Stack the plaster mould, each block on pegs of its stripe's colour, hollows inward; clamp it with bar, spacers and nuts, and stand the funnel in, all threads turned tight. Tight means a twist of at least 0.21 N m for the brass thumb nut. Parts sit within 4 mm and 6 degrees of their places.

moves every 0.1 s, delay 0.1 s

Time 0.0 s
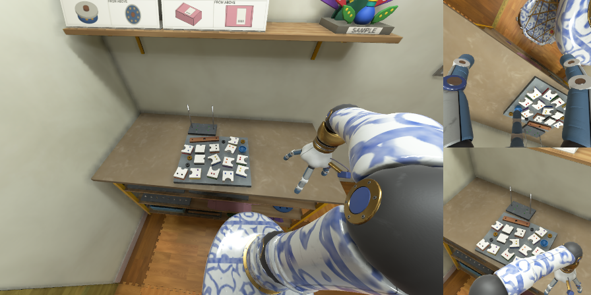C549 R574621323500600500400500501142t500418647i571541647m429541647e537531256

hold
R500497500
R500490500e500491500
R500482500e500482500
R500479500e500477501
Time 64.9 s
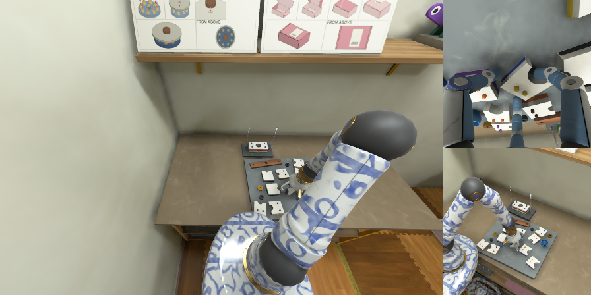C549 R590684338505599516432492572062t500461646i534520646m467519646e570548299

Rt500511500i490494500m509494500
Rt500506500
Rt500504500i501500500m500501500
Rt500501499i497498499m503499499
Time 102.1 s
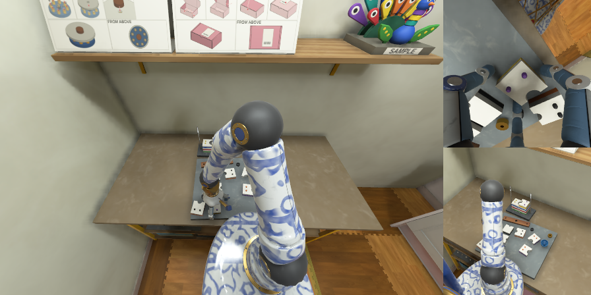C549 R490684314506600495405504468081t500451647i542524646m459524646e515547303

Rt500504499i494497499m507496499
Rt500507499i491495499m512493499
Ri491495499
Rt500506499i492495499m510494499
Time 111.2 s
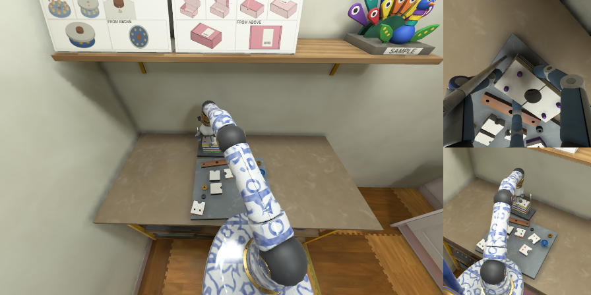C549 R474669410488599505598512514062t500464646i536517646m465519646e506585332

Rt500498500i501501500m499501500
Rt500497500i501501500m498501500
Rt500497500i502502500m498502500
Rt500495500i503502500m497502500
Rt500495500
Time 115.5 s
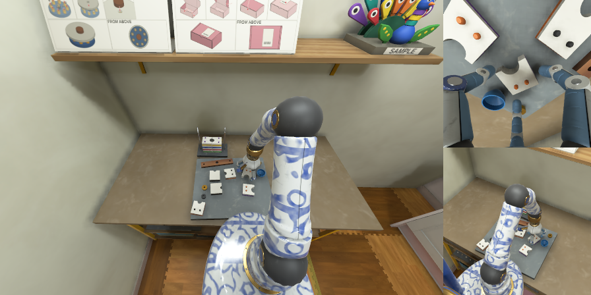C549 R536680360501600504480496598080t500452646i542524647m459524646e537549312

R500513500
hold
R500502499
hold
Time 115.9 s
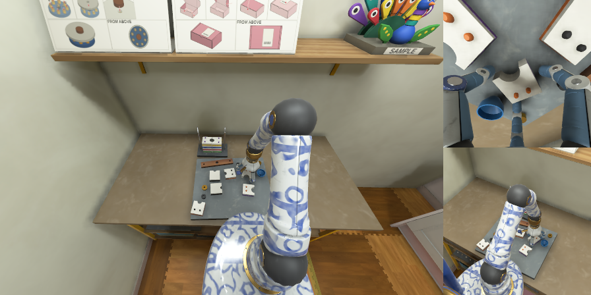C549 R536685360501600504479496598080t500452646i542524647m459524646e537552315

R500500500t500506500i495497500m505497500
Rt500511500i491495500m509495500
Rt500504500i495497500m505498500
Rt500505499i492496499m508496499
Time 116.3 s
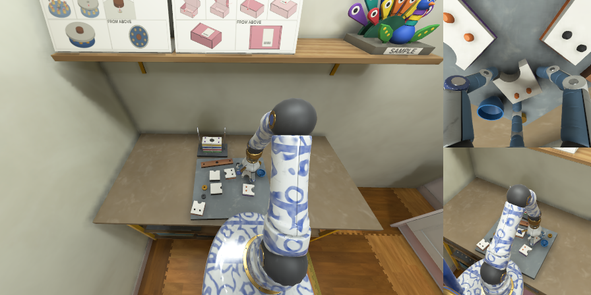C549 R536685360501600504480496598068t500458647i535520647m463522647e537552315

Rt500504499m507495499
Rt500508499i492496498m509493498
R500496500
R500491500
R500484500m509493498
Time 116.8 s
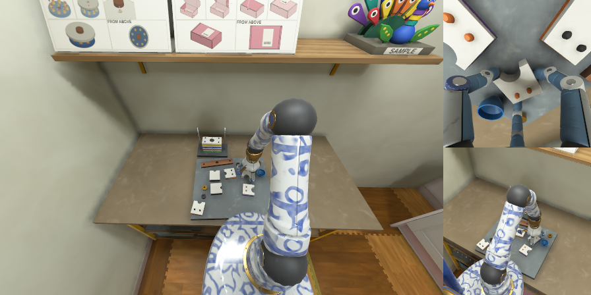C549 R536684360501600504480496598065t500459647i533519646m464521646e537552315

R500478499
R500477500
R500482500
R500489500
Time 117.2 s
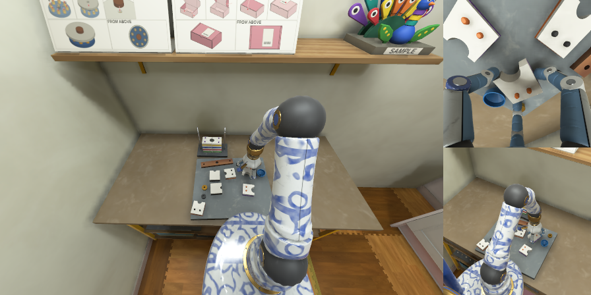C549 R536676360501600505480496598065t500459647i533519646m464521646e538548310

R500495500
hold
hold
Ri494496499m508492498
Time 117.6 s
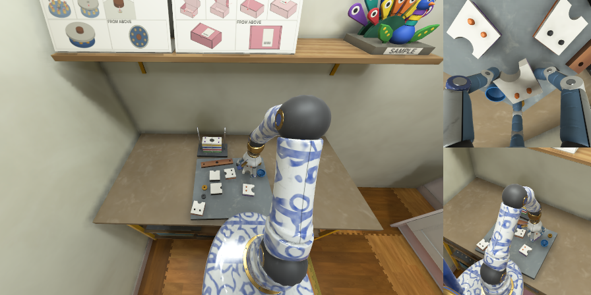C549 R536673360501600504480496598065t500459647i533519646m464521646e538546308

B500503500
B500512500
B500524500
B500534500
B500541500
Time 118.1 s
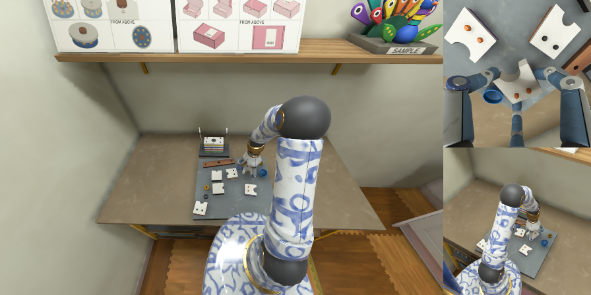C549 R535673360501600504480496598065t500459647i533519646m464520646e537546308

B500542500
B500539500
B499530500
B499519500
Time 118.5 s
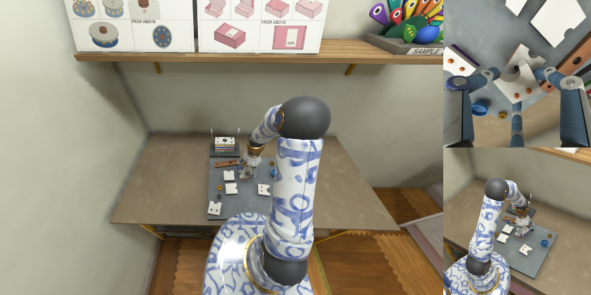C549 R536673360501600504479496598065t500459647i533519646m464520646e538546308

hold
hold
hold
hold
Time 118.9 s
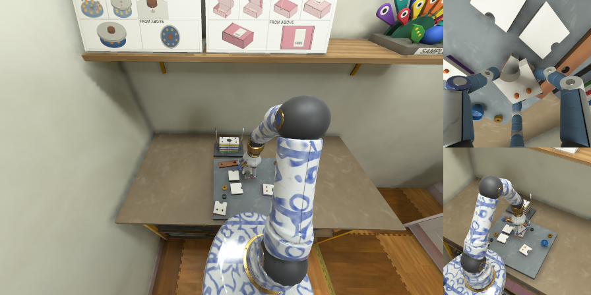C549 R536673360501600504480496598065t500459647i533519646m464520646e537546308

hold
hold
R498491504500504500500
R495482509500510500500
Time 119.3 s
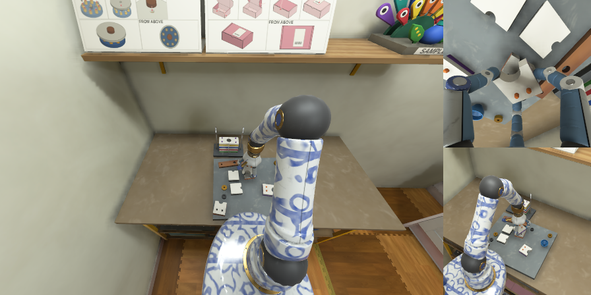C549 R536673360501600504480496598065t500459647i533519646m464520646e538546308

R492470516500516500500
R489461521499521500500
R488455523499524500500
R487453525500525501500
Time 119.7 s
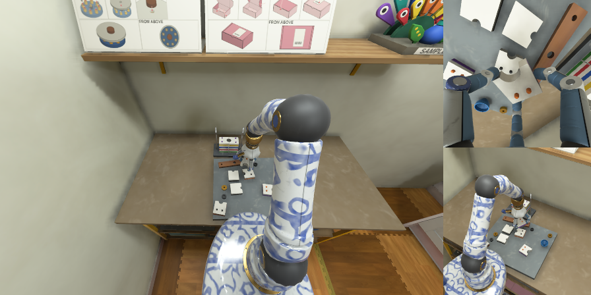C549 R533662366502600503501497600065t500459647i533519646m464520646e534544304

R487454527500526500500t500508498i496497499m508492498
R486457529500526500500
R483464534500527500500
R481471538500528500500
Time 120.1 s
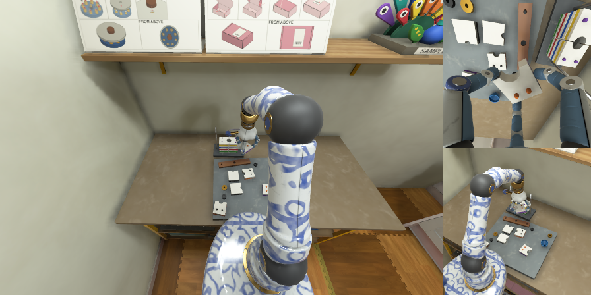C549 R527642378503600502538497592065t500459647i533519646m464520646e530544303

R479481543500527499500
R477490546500526499500
R477502547501525500500
R480513545501523500500
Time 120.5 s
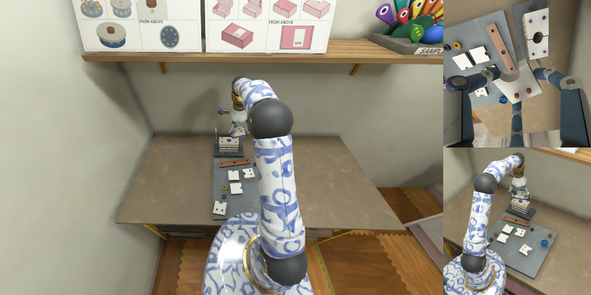C549 R518633395504600500571497570065t500459646i533519646m464520646e524554316

R490529531501516500500
R499542517501509500500
R505546507
R508544502
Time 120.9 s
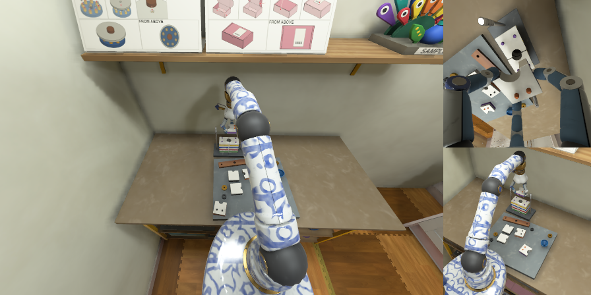C549 R513644408505600499586497550065t500459646i533519646m464520646e520571329

R507535500
R505523499
R502512500
R501504500
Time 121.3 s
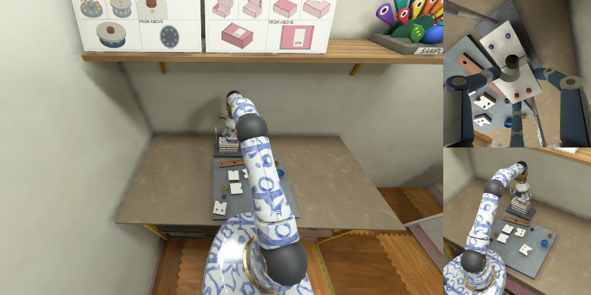C549 R515659409505600499587496550065t500459646i533519646m464520646e520575331

hold
hold
hold
R501503501
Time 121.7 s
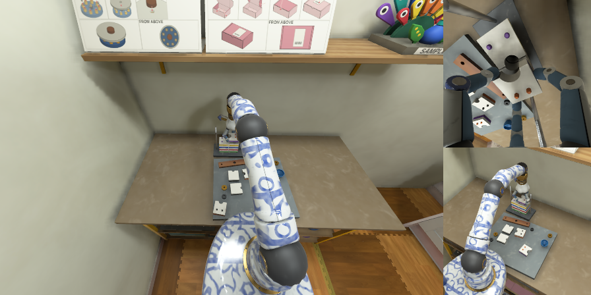C549 R515660409504600500587496550065t500459646i533519646m464520646e520575331

R502506501501499499500
R502506501
R501505500500499500500
R501506500
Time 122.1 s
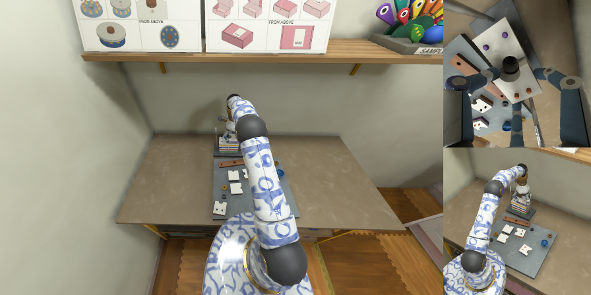C549 R516662410505600500586495551065t500459646i533519646m464520646e520576332

R500507500
R500505500
Ri497496500
R500501500
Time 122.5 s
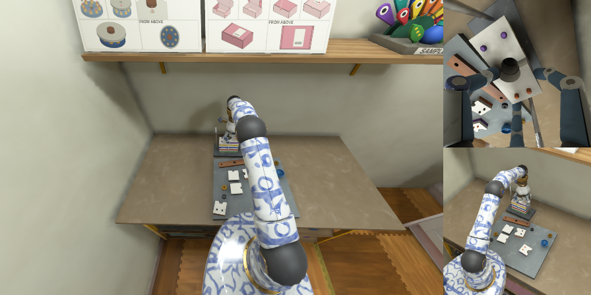C549 R516664410505600500586496551065t500459646i533519646m464520646e520577332

hold
Rt500506499i497498499m506494498
Rt500502500i499499500m502498500
Rt500499500i500501500m499500500
Rt500499500i501501500m499501500
Rt500498500i502501500m499501500
Rt500497500i503501500m498501500
Rt500496500i503502500m497501500
Rt500495500
Rm499500500
Rt500496500
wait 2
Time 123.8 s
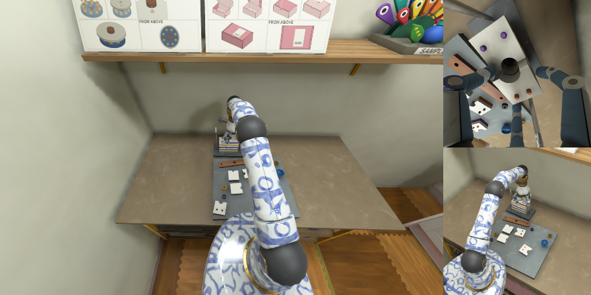C549 R516664410505600500586496551075t500453646i537521647m460522646e520577332

hold
R500491500t500498501
R499481500
R497470500t500502500i503501500
R494461500t500503500
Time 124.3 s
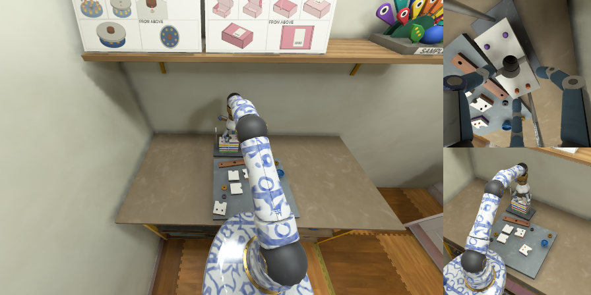C549 R516659410505600500586496551076t500451647i537521647m460522646e520575332

R492454499i502501500
R493451496t500498500i504503500m497502500
R501457485500502500500
R510466473501504501500m498502500
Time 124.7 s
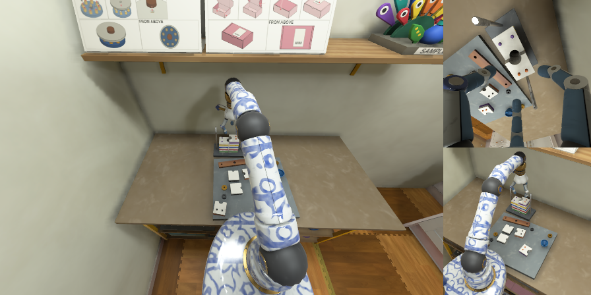C549 R513640408505600500586496551079t500453647i541523647m459523646e520570328

R520481462501506502500
R526494456501506502500
R529503454500506501500
R528508455500506501500
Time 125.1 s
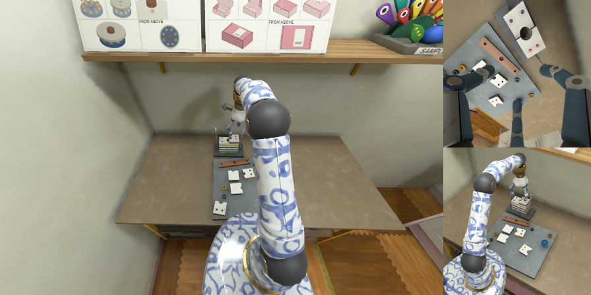C549 R522634392503600502590497543082t500451646i543525647m458524646e523553314

R527514458500506501500
R527519458501507502500
R526524460501507502500
R525528461500506501500
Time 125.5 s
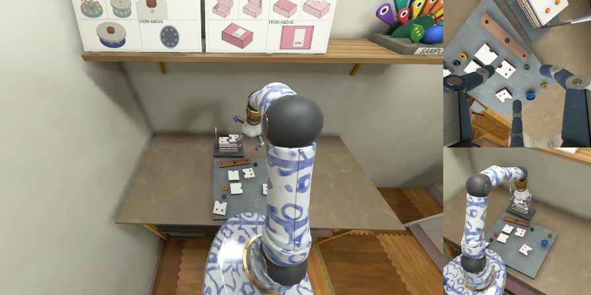C549 R535642372500600505594498533082t500451646i543525647m458524646e530540298

R523530463500506501500
R522531464500506502500
R523532464500506502500
R523532464500506501500
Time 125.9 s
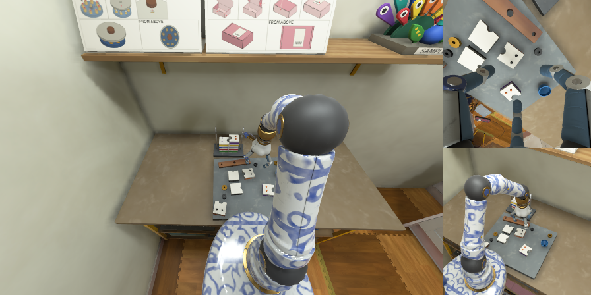C549 R543653359498600505597500526082t500451646i543525647m458524646e533538294

R523531464501506501500
R523530464501506502500
R522529466500506502500
R520527470500505501500
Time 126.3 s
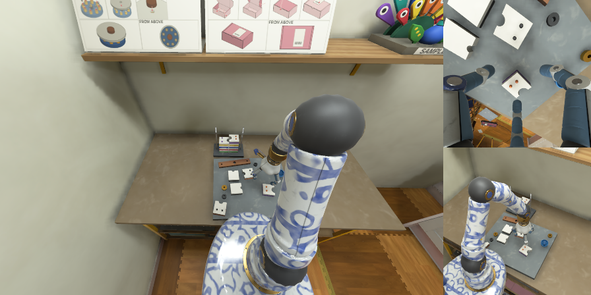C549 R553667343496600507598503517082t500451646i543525647m458524646e538538294

R515521477500504500500
R510513484500503500500
R504506492
hold
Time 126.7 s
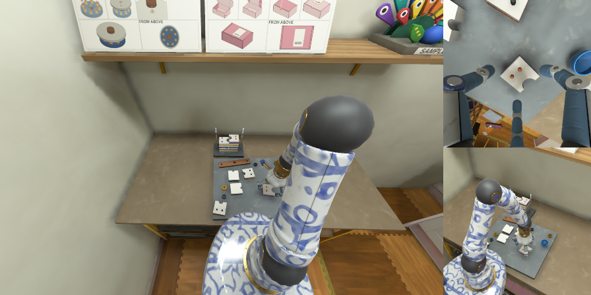C549 R559674334496600507599503512082t500451646i543525647m458524646e544540296

R500500500
hold
R500501500
R500507500
R500513500
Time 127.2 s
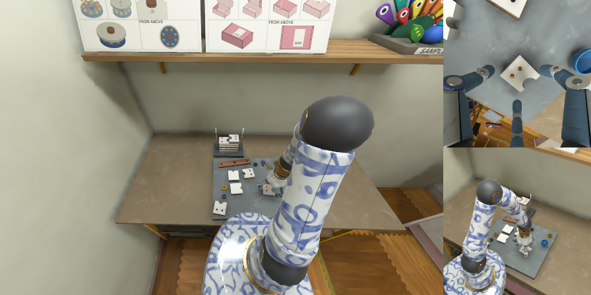C549 R559675334496600507599503512082t500451646i543525647m458524646e544540296

R500516500
R499517500
R500515500
R501512500
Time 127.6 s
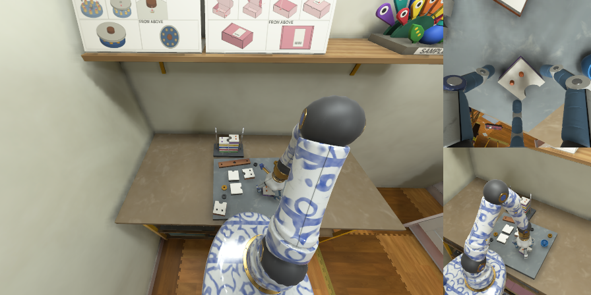C549 R559683334496600507599503512082t500451646i543525647m458524646e548544303

R500507500
R500503500
hold
Rt500503500i498499500m502498501
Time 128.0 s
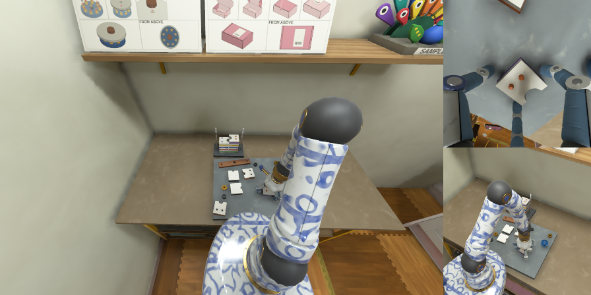C549 R559684334496600507599503512082t500451646i543525647m458524646e549545305

R500501500501500501500t500508500i493496500m507496501
Rt500504500i497498500m503498501
Rt500504500i495497500m507496500
Rt500506499i491495499m512493499
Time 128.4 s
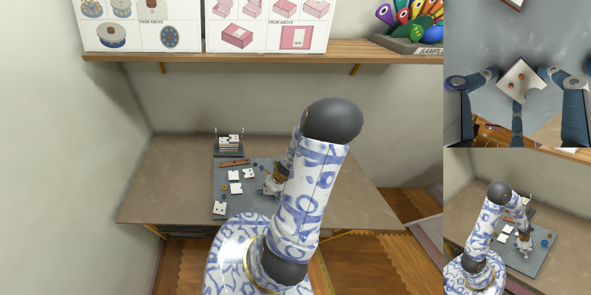C549 R559684334496600507599503512074t500457647i539522647m459523646e549545305

hold
R499501501t500506499i491495498m512493498
Rt500505499i492496498m512494498
hold
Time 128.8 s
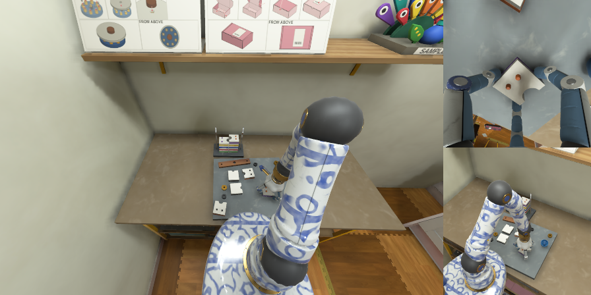C549 R559684334496600507599503512064t500463646i535518646m463521646e549545305

hold
R499500501m511495499
R499495501
R499488501i491498499
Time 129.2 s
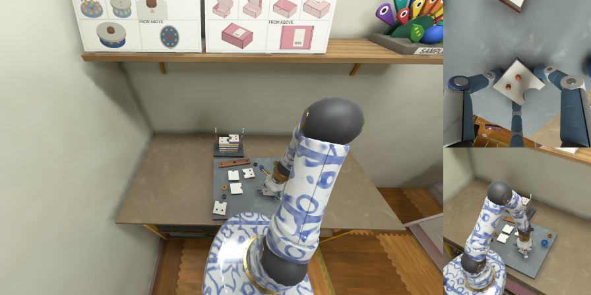C549 R559684334496600507599503512062t500463645i535518646m464520646e550545305

R500480500
R500476499m509497498
R500479500i490498498
R500485500m509498498
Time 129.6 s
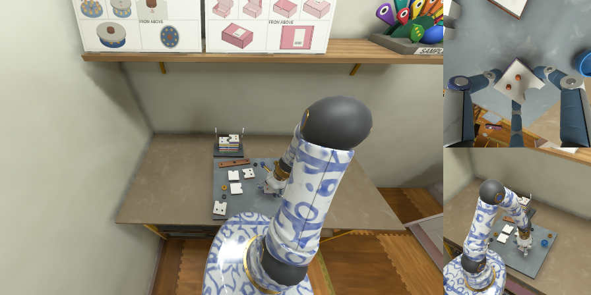C549 R559676334495600508599504512062t500464645i536518647m464519646e546541298

hold
R500498500t500502500
Rm510498498
hold
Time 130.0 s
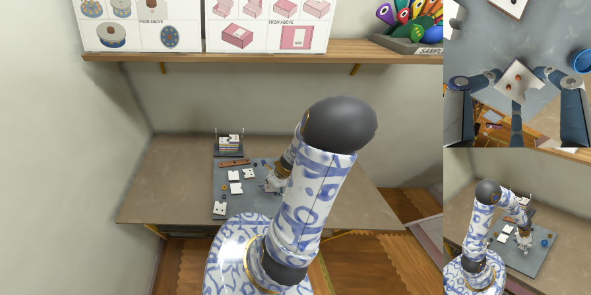C549 R559673334495600507599504512062t500464646i535518646m464519646e544539295

R499498501
R496494506i491498498
R491489513
R484481523500499500500
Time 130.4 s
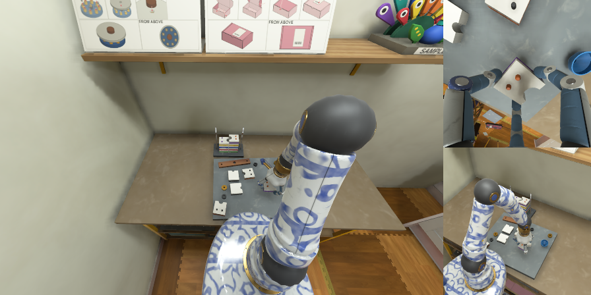C549 R557672336495600507599504512062t500464646i536518646m465519646e543539295

R478475531i490498498m510498498
R475471536499499500500
R474470537
R474470537500499500500
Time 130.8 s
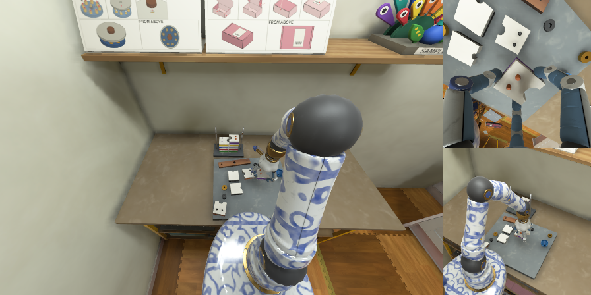C549 R547659351496600506599504513062t500464646i536518646m465519646e535538293

R473470537i491498498
R473470537500499500500
R474471537
R474471538500499500500i490498498
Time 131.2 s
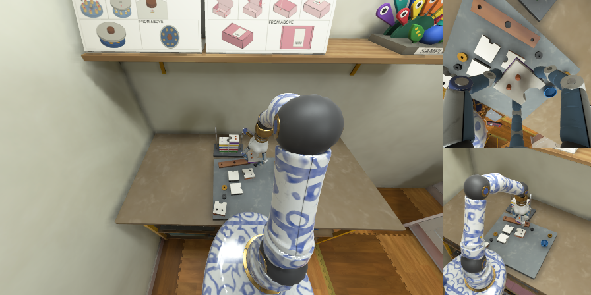C549 R537648365496600506599503515062t500464646i536518646m465519646e532539294

R473471538m510498498
R473475539500499500500
R472479540
R470484542501499500500
